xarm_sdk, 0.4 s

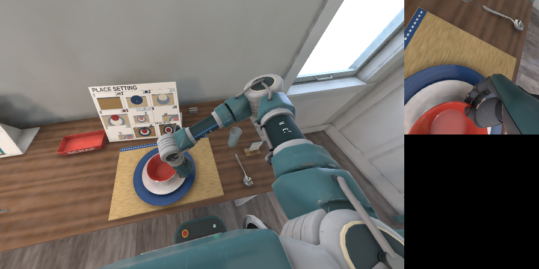R 374 51 69, 15 51 -85, -22 -82 -53, 0, tips 16 41 123, 24 54 124, 6 55 125, -10 43 56, -22 42 50. Base. Camera 125 -17 665, 56 -12 -82, -21 -98 0
arm.set_servo_cartesian([373.7, 50.7, 68.6, -147.9, -0.3, -15.4])
arm.set_gripper_position(0)
arm.move_thumb(15.6, 41.5, 123.3)
arm.move_index(23.7, 53.9, 124.2)
arm.move_middle(5.8, 55.0, 124.8)
arm.move_ring(-10.1, 42.5, 55.5)
arm.move_little(-21.9, 41.8, 50.5)
base.move(0.0, 0.0, 0.0)

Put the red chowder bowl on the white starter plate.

arm.set_servo_cartesian([371.2, 50.5, 60.5, -147.3, -0.6, -15.4])
arm.move_thumb(18.6, 72.5, 106.3)
arm.move_index(20.1, 38.8, 117.2)
arm.move_middle(4.9, 37.9, 114.7)
arm.move_ring(-10.2, 42.8, 55.2)
arm.move_little(-21.3, 41.4, 50.8)
base.move(-0.1, 0.2, 0.0)
